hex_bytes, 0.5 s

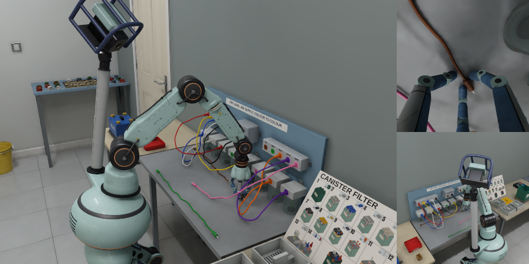R 196 856 1378, -1 100 1, 75 1 -66, 28, tips 0 -22 147, 19 11 147, -19 11 147. Base. Camera 871, 0 37 93, 100 0 0

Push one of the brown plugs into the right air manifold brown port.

7FC7F880B7FF8007F2F308008848007A07C48028657C27FF800800800
